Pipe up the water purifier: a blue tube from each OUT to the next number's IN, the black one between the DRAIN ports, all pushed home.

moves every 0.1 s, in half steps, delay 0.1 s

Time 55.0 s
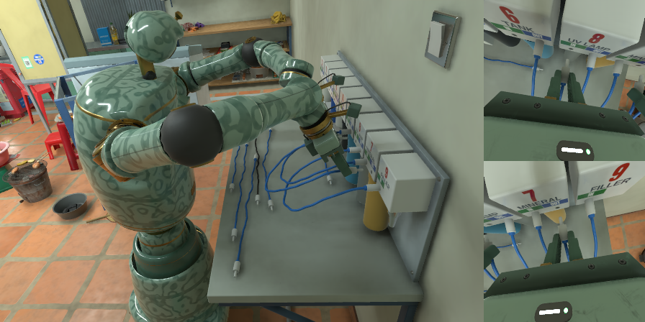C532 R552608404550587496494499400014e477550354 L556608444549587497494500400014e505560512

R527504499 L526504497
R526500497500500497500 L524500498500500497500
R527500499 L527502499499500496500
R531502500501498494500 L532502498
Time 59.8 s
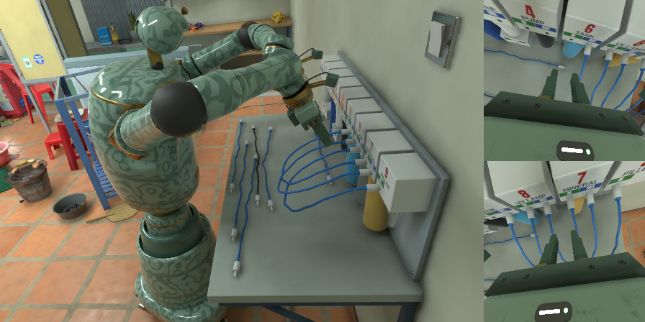C532 R545597423550587497494500400025e469546372 L548597471550586498494500400026e503552543

B498563500
B498559500
B498553500
B498544500
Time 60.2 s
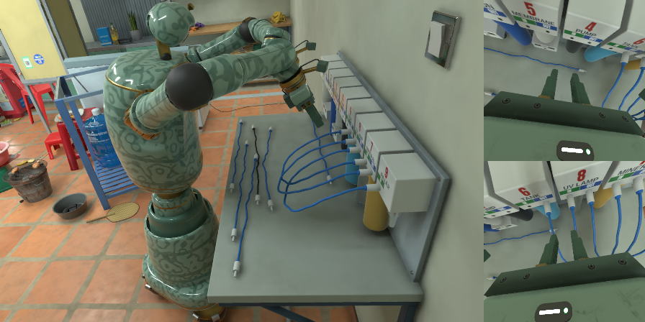C532 R545597453550587497494500400025e470546398 L549597500550586497494500400026e504552569

B499534500
B499523500
B500511500
hold
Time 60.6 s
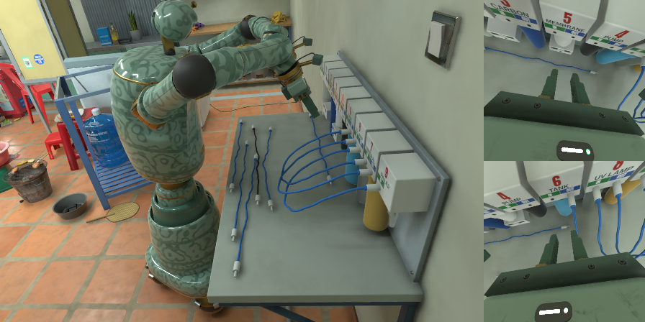C532 R546597467550587497494500400025e470546413 L549597514550586497494500400026e504552584

hold
hold
hold
R499506506500504500503 L500506513500496500503
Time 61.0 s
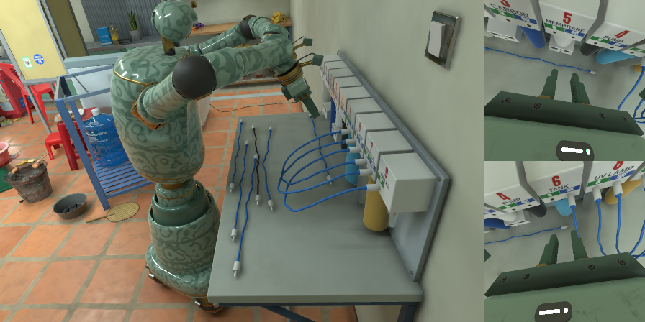C532 R546597466550587497494500400025e470546414 L549597513550586497494500400026e504552585

R501516507500510500511 L503516526500490500512
R504530515500520500500 L506530549500480500500
R508542522500528500508 L510542569500472500509
R509552526499534498500 L512552585500466500500
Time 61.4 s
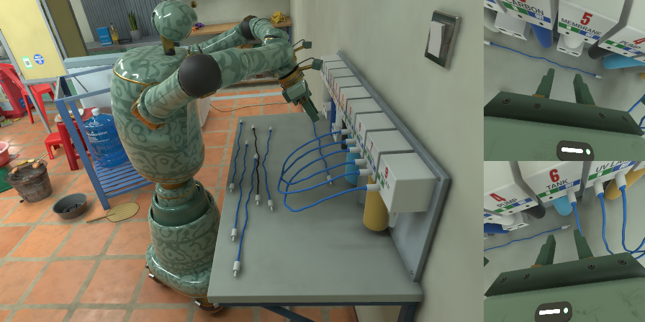C532 R546600468549587493486500401036e473546416 L550601519550586501502500400038e505553588

R510556525499538498505 L515556591500462500506
R509554521500538500500 L512558591500462500500
R508556517500538500500 L512558594500462500503e504532546
R507554512499536498500 L512554594500462500500e502536547
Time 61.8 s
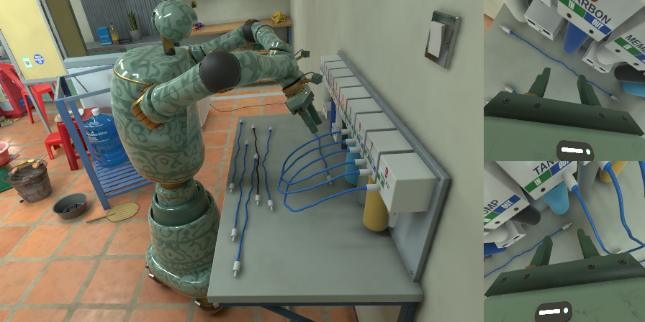C532 R549614473545587479457500410049e483548426 L553614540548586515531499405056e506557599

R505554509499536498500 L512556594501462502500e500532541
R505554503500538500500 L512556594503462500500e496526542
R506552501500538500503 L512554591502462499500e496528537
R505552496500536500500 L511554589500462500500e495532538
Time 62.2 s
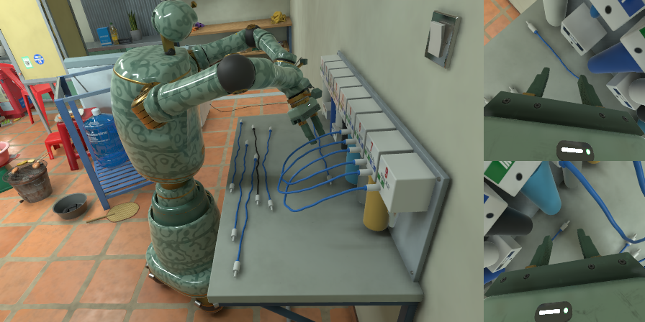C532 R551626475537587467433500425049e491553436 L556626560541587528557500418056e506564608

R506552495500536497500 L510552592500462500500e493534539
R505552493500536497500 L511550589500464500500
R505552493500538500500 L509552588500462500500
R505552491500538500500 L510552585502462499500
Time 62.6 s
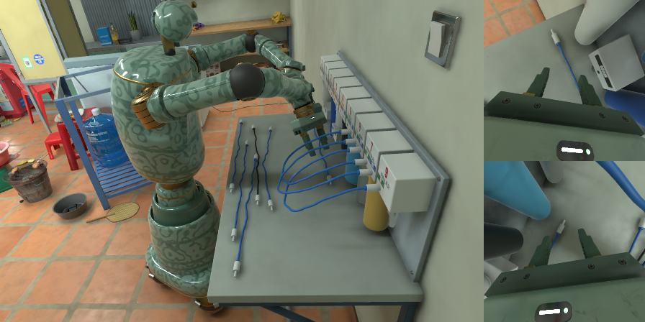C532 R552637473527586458416500446052e496561443 L559638579532587538577500436056e504571617

R504552489500536500500 L510552585502462499500
R504548489500534500500 L509548581500466500500
R504544492499532498500 L508542573500468500500
R503532495499524498500 L506530555500476500500
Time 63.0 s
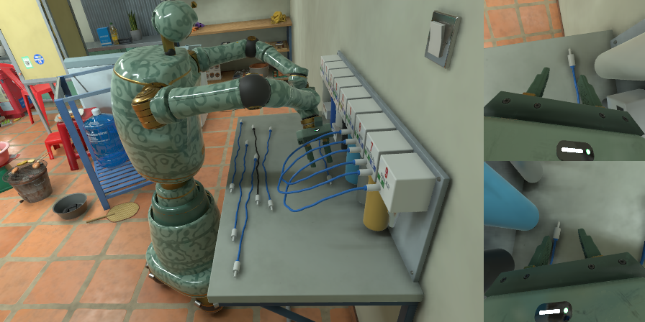C532 R553648471514587452404500471052e500570449 L561649597520587545591500459056e503578622

R500520497500514500500 L502518532500486500500
L500506513
L498500504502498499500
R500498500
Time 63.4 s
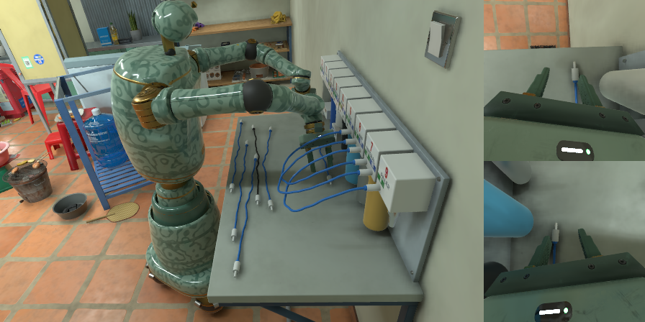C532 R554653471509587451402499480052e501574452 L562653603516587547595500468056e502581623

hold
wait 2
R499498498 L499498498
L499498496
R499498498
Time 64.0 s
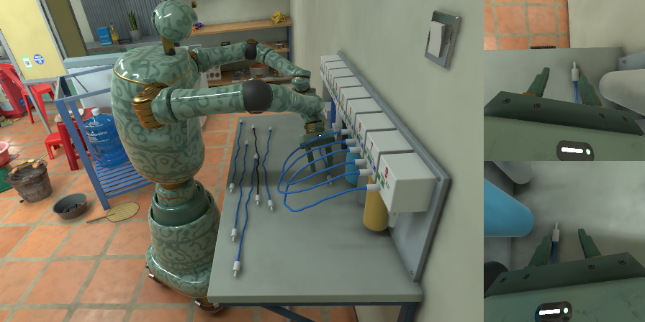C532 R554652471510586451402500480052e501574452 L562653603516587548595500469056e502581623

hold
hold
R503506500 L503506500500500500503
R507514502 L507514499500500500506
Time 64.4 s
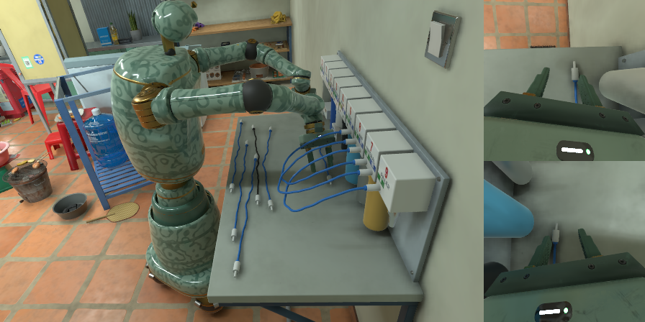C532 R554652470510586451402500480052e501574452 L562652603516587548595500469056e502581622

R511524504 L510522497
R513528503 L512526498
R508528501 L507528499
R501526502 L503526497
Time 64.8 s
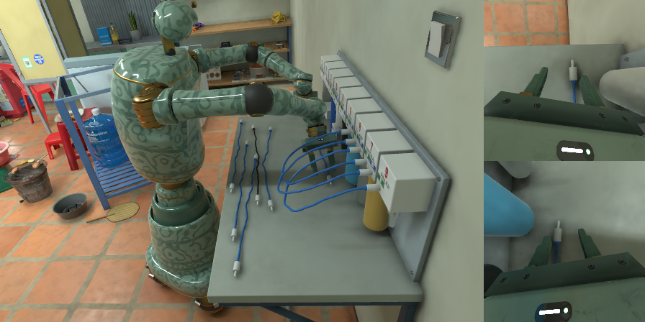C532 R556656471510587451402499480052e502578454 L563656602516587548595500469062e503584620

R500522500 L499522498
R499518498 L498516501
L498508501
R498502501
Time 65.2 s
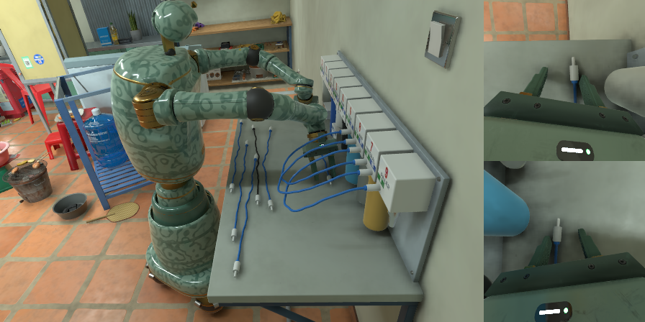C532 R556662471510586451402499480052e502582456 L564662602516587548595500469062e504587619

hold
R500500500502500499460 L500500500500500500460
R499498498502500499460 L500500500500500500460
R499498498500500500462 L500500500500500500460
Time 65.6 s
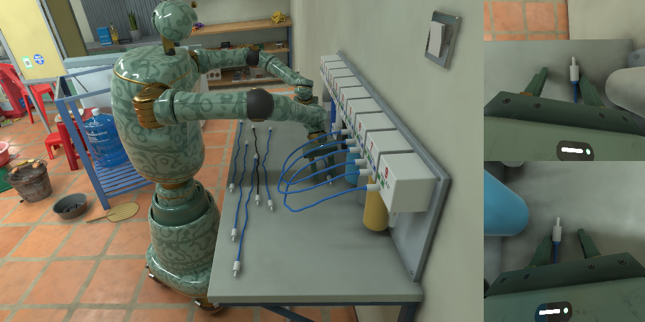C532 R556663471510587451402500480052e502582456 L564662602516587548595500469062e504588619

L497500500500500500474
hold
hold
hold
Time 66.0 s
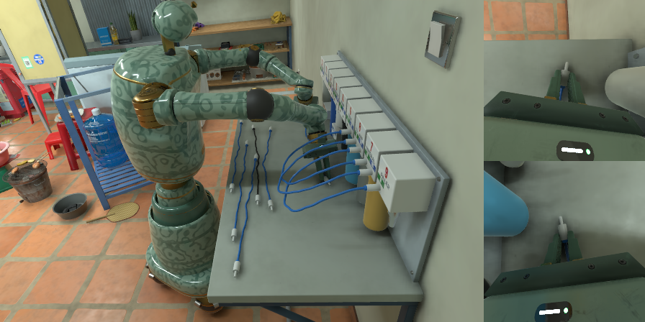C532 R556663471510587451402500480014e502582456 L564662602516586548595499469014e504588619

hold
L498500501498500501510
L498500501498500501508
hold
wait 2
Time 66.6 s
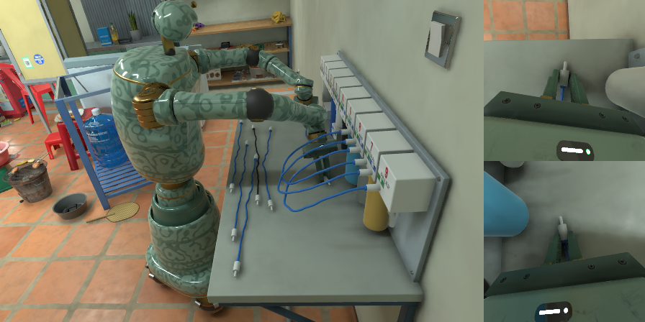C532 R556663471510587451402500480014e502582456 L564662602516587547595500469022e504588619

hold
L499500498
L497500493
L497500490500500500478
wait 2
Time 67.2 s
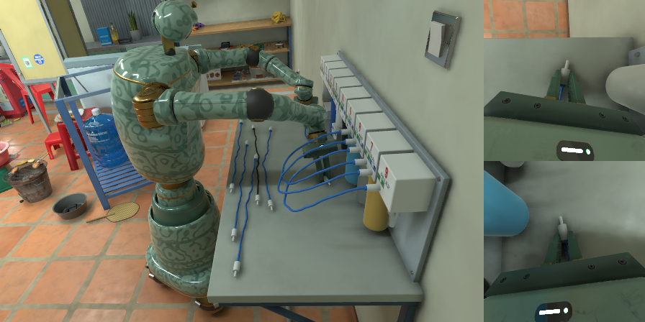C532 R556662471510587451402500480014e502582456 L564662601516587547595500469014e504588618

hold
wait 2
R498498501500500500510
R498498501500500500509
hold
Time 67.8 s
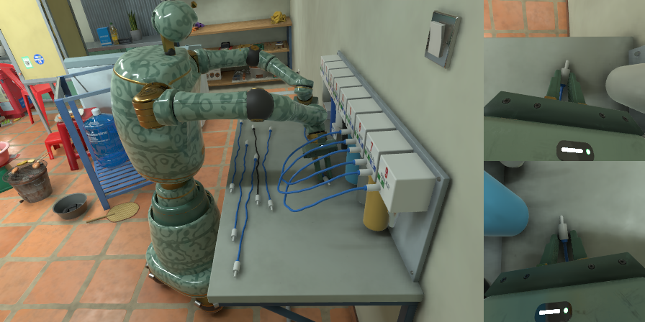C532 R556662471510587451402500480024e502582456 L564662601516587547595500469014e504588618

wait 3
R499500496
R501500489
R503500487500500500477
hold
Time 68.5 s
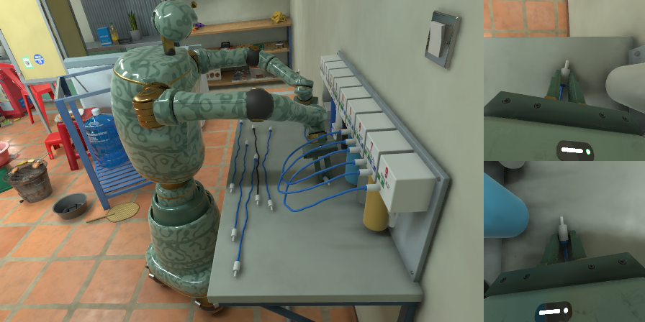C532 R556662470510587451402500480023e502582455 L564662601516587547595500469014e504588618

hold
hold
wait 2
R494488502 L494488499
R487472503 L489472499500502500500
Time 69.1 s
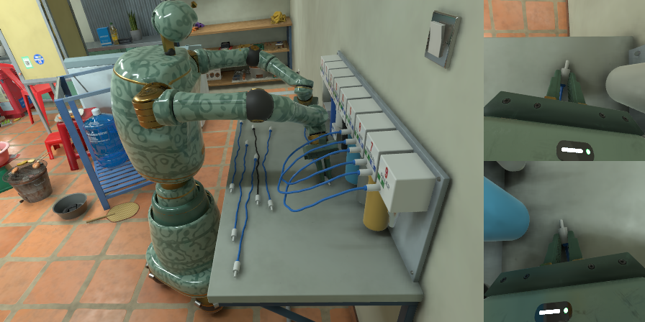C532 R557663469510587451402500480014e502582455 L564662601516587547595500469014e504588618

R478446505500496500500 L482448494500506500500
R471424506500490500500 L476428489500510500500
R474410506500480500500 L476420480500520500500e487452526
R477406506500470500500 L480420472500530500500e485454525
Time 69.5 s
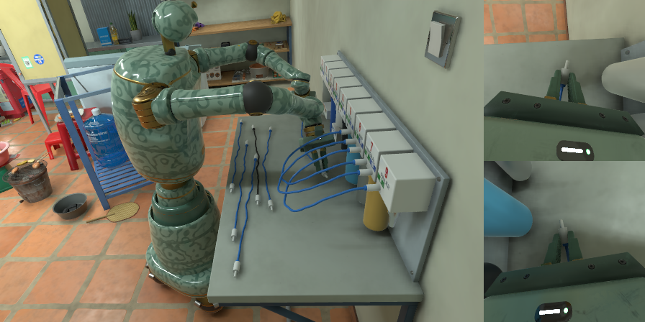C532 R553653470512587451403500476014e501573450 L561653600518587546593500464014e503581622

R481410505500464503500 L485428466500536500500
R487414503500462503500 L488434460501536502500
R491418502498462501500 L491442451501536502500
R493422501500464500500 L492446439500536500500
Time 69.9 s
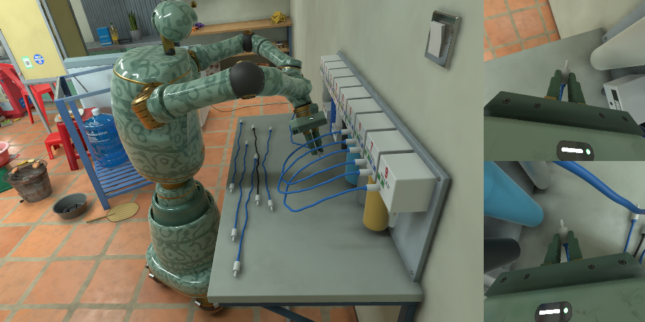C532 R549633471524587456412500452014e496558443 L557637593529587541582500443014e500571626

R496424501500464500500 L495446427500538500500
R497426500501464502500 L497448417498538501500
R499430498501464502500 L501452409498538501500
R502432496500462500500e467478462 L500454402499538498500
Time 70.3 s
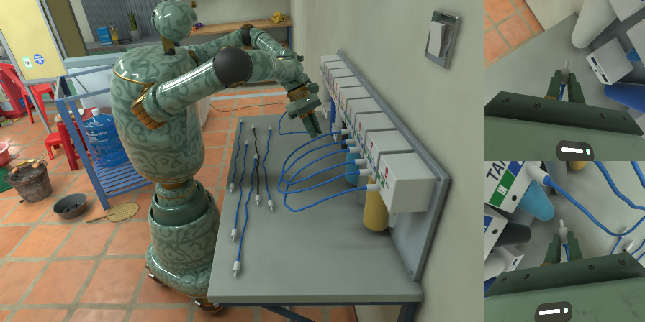C532 R548617472535587464428500430014e488548436 L556626578539587532563500422014e501564622

R502442493500462500500 L499456398499538498500
R504454486500462500500 L499458398500538500500
R508468481500464500500 L502460398500536500500e514490447
R510480477500464500500 L502460401498536501500
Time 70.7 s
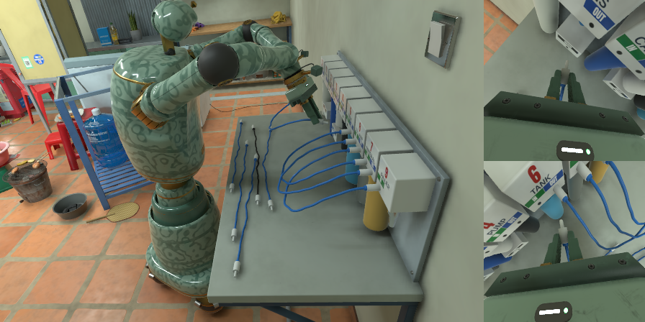C532 R549605470544586475451500413014e481544428 L556617556546586520539500408014e503559611

R510492474500464500500 L502462401498538501500
R512498470500464500500 L500462402499538498500
R512504470500466500500 L500464408499534498500
R511506473500470500500 L500468418499530498500
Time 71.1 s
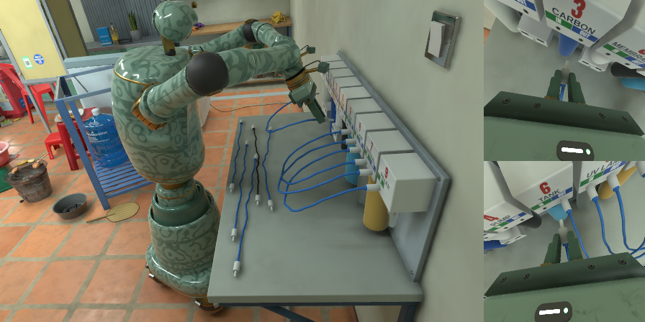C532 R551602464549586488476500403014e476547419 L557609535549587507513500401014e506557599

R508504481500478500500 L501478440499524498500
R503500487500486500500 L499486464500516500500
R499498496500492500500 L499492486
L499496496
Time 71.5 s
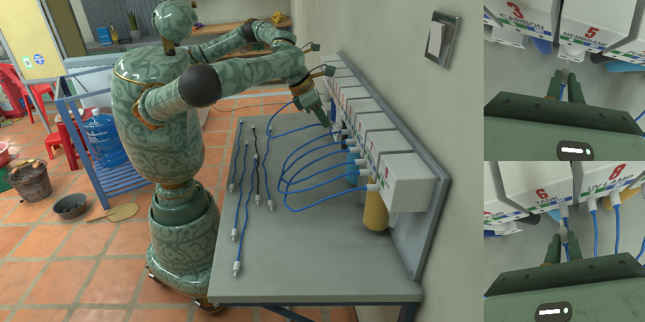C532 R553604460550586496492500400014e472551413 L557604522550586498496500400014e506556591

hold
R500500500 L498500501
R500500503 L497500500
R502502512 L500502490
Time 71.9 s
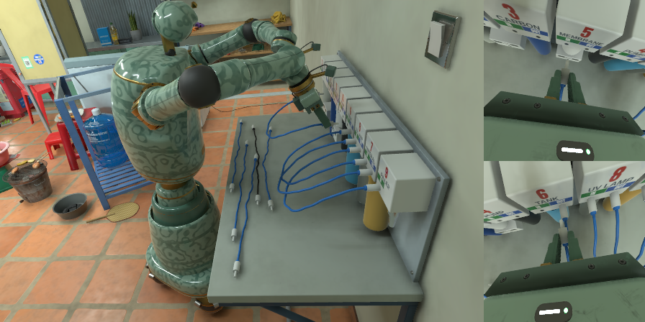C532 R553603459550586497494500400014e472551413 L557603521550587497494500400014e506556590

R505506525 L504506476
R512514540 L513516459
R519520549 L520522448
R526524535 L525524461499502498500
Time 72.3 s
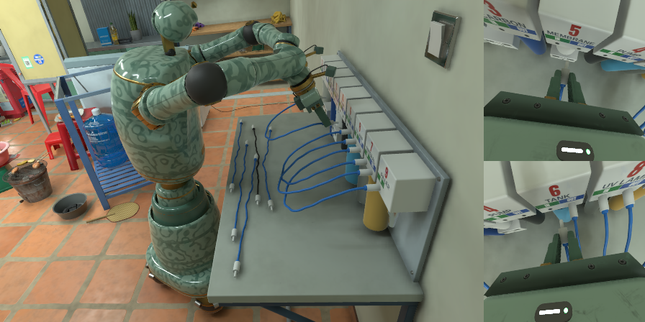C532 R555606466550587497494500400014e476551416 L559606514550587498494501400014e506557585

R531522516 L529522482
R529514504 L529514494
R526504500 L526506497
R524500498 L527500499
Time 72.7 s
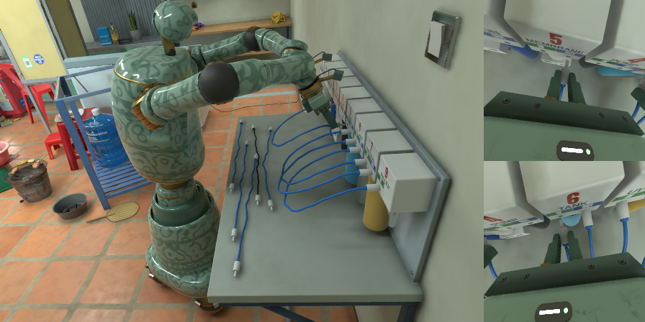C532 R562610469550587497494500400014e482553421 L565610510550587497494500400014e507561578

R527500499500500497500 L527500499500500497500
R530502499499500496500 L529502497499500496500
R534502498501500494500 L536502497498500494500
R537504498501500494500 L537504498498500494500
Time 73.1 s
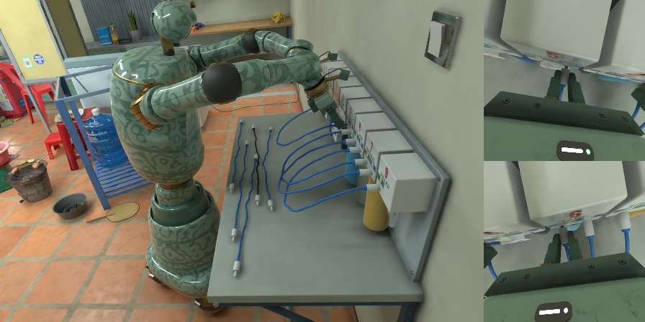C532 R566610469550586496493500400014e484554424 L569610510550586497494500400014e507563575

R542504497499498493500 L543504496498502491500
R537504498499498493500 L542504497
hold
hold
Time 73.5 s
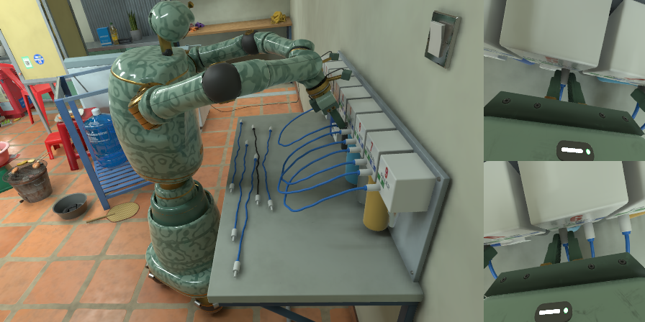C532 R567610469550586496493500400014e485555426 L570610510551586497495500400014e507564573

R533504499 L533504496499502493500
R524502498501498494500 L524502498
R513500500500498497500 L514502499499502496500
R503500500 L503500500499502498500
R494498502500500500500 L494498499498502501500e502500512
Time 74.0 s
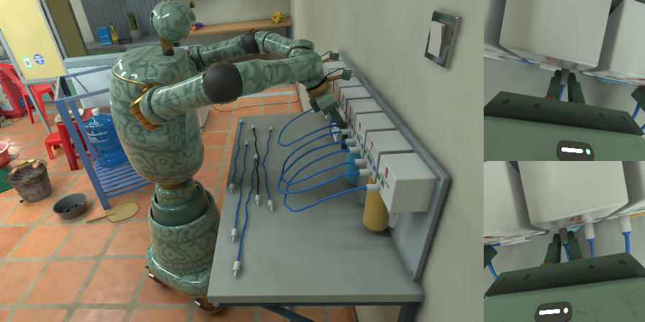C532 R567610469550586496494500400014e485554425 L570610510550586497494500400014e507564573

R494498502 L493498501e502504509
R494498502
hold
hold
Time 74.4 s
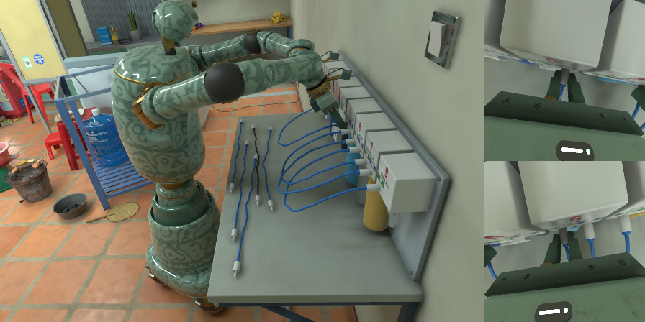C532 R567610469550586496493500400014e484554424 L570610510550586497494500400014e507564575

R494498502501498502511 L493498501500500500511
hold
R493496501500500500500
R497498500
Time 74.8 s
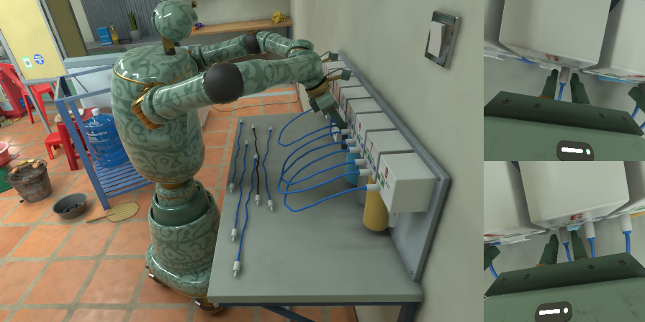C532 R566610469550587497494500400025e484554424 L570610510550586497493500400025e507564575

hold
hold
R496492501 L496492501
R488480502 L490480500
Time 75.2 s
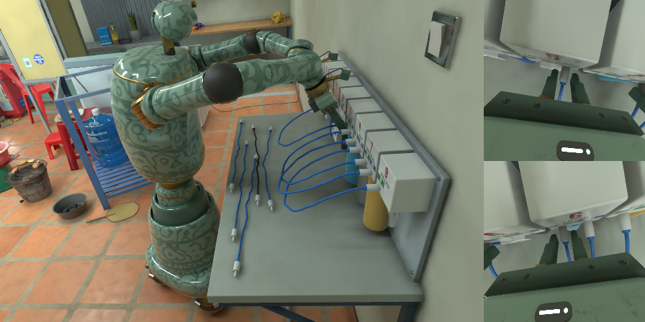C532 R566610469550586497494500400025e484554424 L569610510550586497494500400025e507564575

R473464499500504500500 L476464509500494500500
R452450498500512500500 L458448521500486500500
R435450493500522500500 L445450537500478500500
R426466488500530500500 L442466549501468502500
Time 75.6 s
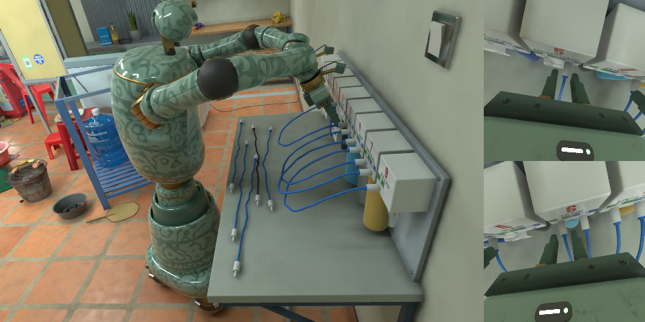C532 R561603469550586495490500400025e480549422 L565603512550586499498500400025e506558578

R425486486500534500500 L444486558501462502500
R425498484500538500500 L447498561501460502500
R425504486498538501500 L445508563501460502500
R423510488498538501500 L445518563500460500500
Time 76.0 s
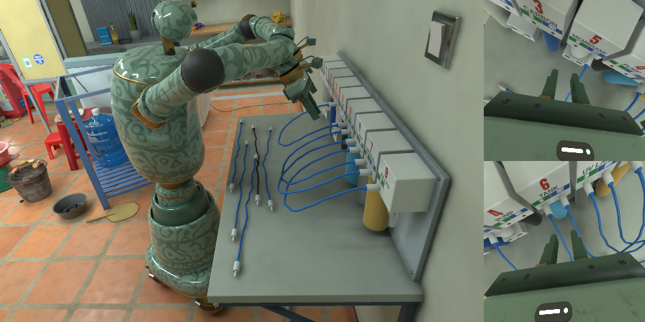C532 R547599466549586485470500404025e474544419 L554599522549586509520500402025e504550586

R423520488501536502500 L444530561500460500500e500500531
R425526486501536502500 L444538561501460502500e504512530
R423532488498538501500 L444544561501460502500e504514527
R424536489498538501500 L445550563501460502500e506520529
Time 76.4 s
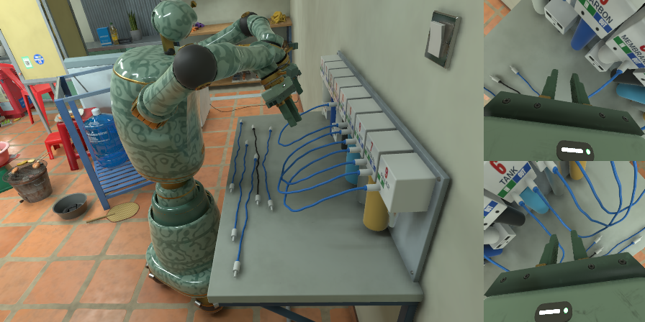C532 R529603463542586472443501418025e470541417 L541605536544586524550499413025e504550593

R424540489498536501500 L442556562501460502500e508524529
R432544489501536502500 L444558561501460502500
R439546488501536502500 L444558561501460502500
R443552487500538500500 L442560562501460502500
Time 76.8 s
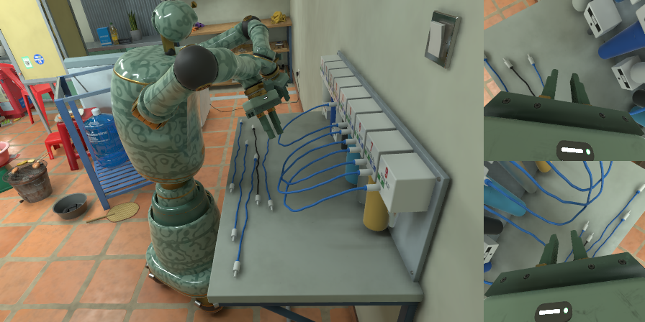C532 R514611461533586462423501436025e471542418 L530616549535587536572499431025e505555600

R452556488498536501500 L444558561501460502500
R459562487498536501500 L443558559500460500500
R467564485500536500500 L444558558500460500500
R475568485500536500500 L444558558501462502500
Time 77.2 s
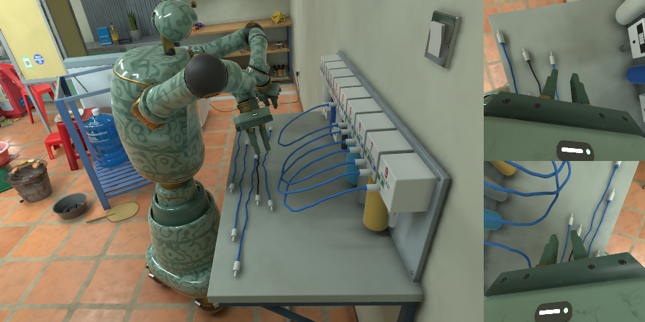C532 R504624458521586454409500459025e477548419 L518629562523587544589499455025e506563607

R479572484500536500500 L443560559501462502500
R483574483500536500500 L443560559501460502500
R486572483500534500500 L446556557500462500500
R487568484500532500500 L449552554500464500500
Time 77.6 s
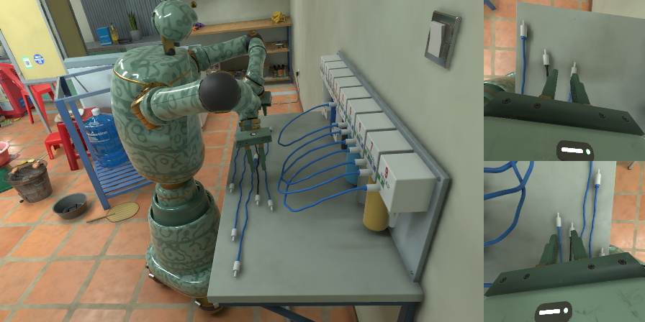C532 R499639454508586450401500485025e482559419 L506642575509587549598500483025e505574617

R490556488502526499500 L458544544500472500500
R492538491502518499500 L471530528500480500500e488520523
R496520495500510500500 L483516514501488502500
L492504506
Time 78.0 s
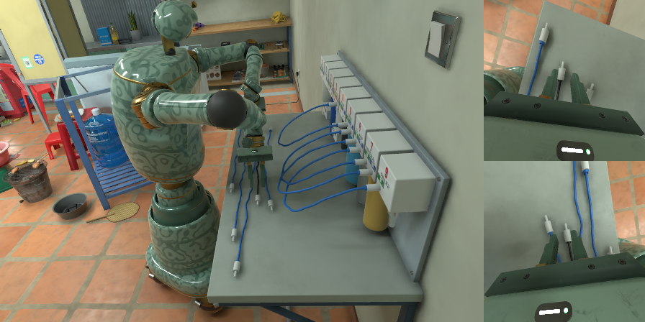C532 R497651452498587450400500505025e484568418 L498652584498587549600500504025e501582625

L497500503500500500500
L500498500
R497500500
R497504500 L502502499
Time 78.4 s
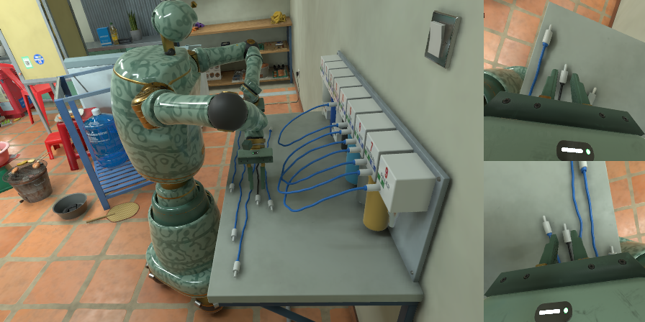C532 R497652452497586450400500506025e485569418 L497653585497587550600500506025e501582626

R497510500 L502512499
R498520501 L502522499
R498528501500498500500 L500528497
R498530501 L500532497
